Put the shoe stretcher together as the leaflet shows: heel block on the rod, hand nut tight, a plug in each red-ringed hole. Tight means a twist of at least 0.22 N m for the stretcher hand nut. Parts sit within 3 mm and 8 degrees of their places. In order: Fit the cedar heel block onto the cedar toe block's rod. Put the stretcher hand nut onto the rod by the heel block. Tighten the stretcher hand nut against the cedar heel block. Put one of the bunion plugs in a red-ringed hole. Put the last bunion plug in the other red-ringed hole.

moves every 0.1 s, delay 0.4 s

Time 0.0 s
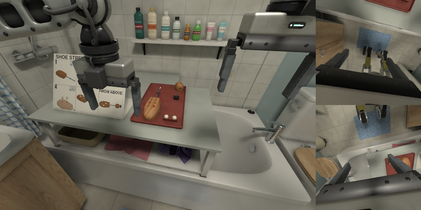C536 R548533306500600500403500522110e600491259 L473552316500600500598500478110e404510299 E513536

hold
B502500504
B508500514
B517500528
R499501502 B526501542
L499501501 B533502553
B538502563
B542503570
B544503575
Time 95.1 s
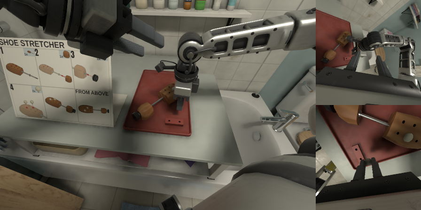C547 R521588335500600500528500596019e589517318 L497527316570552548571448452047e397499252 E474546

R497507546501515500500
R498514535501514500500
R499512519501509500500
R500505506
hold
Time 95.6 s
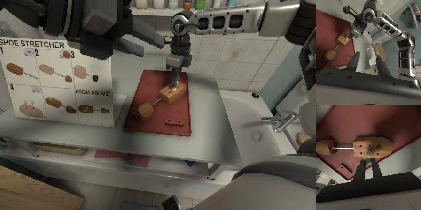C547 R519583365500600499554501584019e577516324 L497527316570552548571448452047e397499252 E474546

hold
hold
hold
R500507500
R501512501
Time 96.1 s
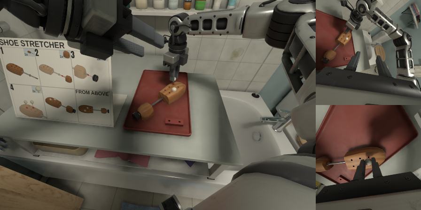C547 R519587374500600500565500576019e571518326 L497527316570552548571448452047e397499252 E474546

R501512501
R500508500
R500507500
R500508500
R500507500
R500505500
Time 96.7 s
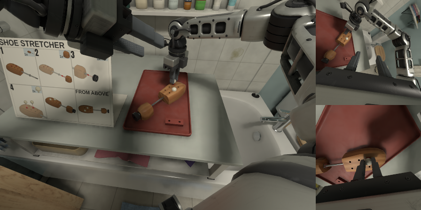C547 R519590374500600500565500576019e571520326 L497527316570552548571448452047e397499252 E474546

hold
hold
hold
R500502500500501500512
hold
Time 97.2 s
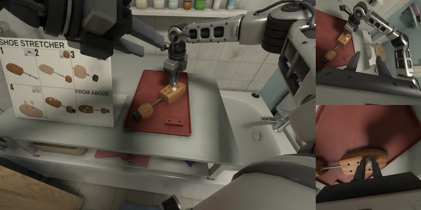C547 R519594374500600500564500576019e571521327 L497527316570552548571448452047e397499252 E474546

hold
hold
R500495500
R500486500
R503474499e504486497
R509464498
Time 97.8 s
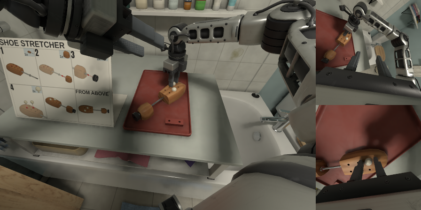C547 R519594374500600500565500576031e571522327 L497527316570552548571448452047e397499252 E474546

R519461496
R528465494
R531471493
R528476493
R519483495
